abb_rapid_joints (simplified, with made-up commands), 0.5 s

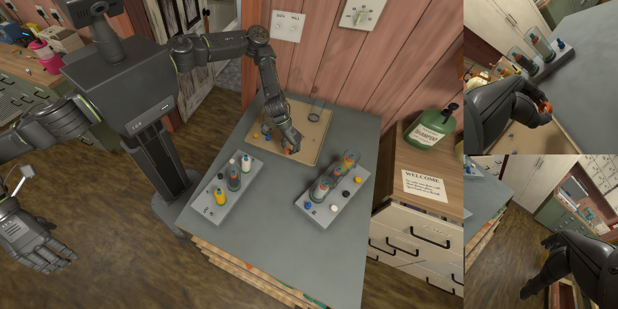R joints 109 113 -81 140 -92 79 -152, 323 -383 1174, 0 0 -100, 100 0 0, 81, tips 13 -10 103, 18 89 104, 3 90 105, -11 90 102, -24 88 86. L joints 76 73 -100 111 43 -46 61, 507 328 943, 0 1 -100, -100 -2 0, 18, tips 13 -21 104, 20 -52 105, 5 -52 106, -8 -34 50, -18 -34 45. Torso joints 800. Base. Camera 697 -198 1651, -41 41 -81, 75 67 -4
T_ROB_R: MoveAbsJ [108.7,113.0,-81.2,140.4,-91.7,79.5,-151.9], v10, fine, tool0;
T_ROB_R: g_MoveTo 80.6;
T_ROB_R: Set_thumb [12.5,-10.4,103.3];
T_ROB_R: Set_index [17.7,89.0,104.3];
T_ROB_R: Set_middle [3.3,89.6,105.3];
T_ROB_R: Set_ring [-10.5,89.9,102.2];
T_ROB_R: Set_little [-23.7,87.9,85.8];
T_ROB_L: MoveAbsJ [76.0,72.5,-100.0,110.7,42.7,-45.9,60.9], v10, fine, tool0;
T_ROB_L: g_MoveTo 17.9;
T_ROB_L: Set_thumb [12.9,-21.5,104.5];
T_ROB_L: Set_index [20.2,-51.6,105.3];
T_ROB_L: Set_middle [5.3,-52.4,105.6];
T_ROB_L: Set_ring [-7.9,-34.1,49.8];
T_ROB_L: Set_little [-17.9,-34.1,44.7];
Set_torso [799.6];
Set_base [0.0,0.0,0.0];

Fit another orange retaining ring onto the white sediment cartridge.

T_ROB_R: MoveAbsJ [108.7,112.9,-81.1,140.3,-91.6,79.5,-151.9], v10, fine, tool0;
T_ROB_R: Set_thumb [12.5,-10.3,103.3];
T_ROB_L: MoveAbsJ [82.8,75.0,-98.7,124.6,57.2,-46.5,37.6], v200, fine, tool0;
T_ROB_L: g_MoveTo 2.8;
T_ROB_L: Set_thumb [13.8,-37.6,100.5];
T_ROB_L: Set_index [19.0,-44.6,103.2];
T_ROB_L: Set_middle [4.9,-43.8,102.4];
T_ROB_L: Set_ring [-8.1,-35.1,47.9];
T_ROB_L: Set_little [-17.8,-34.0,42.9];
Set_base [0.1,0.0,0.0];
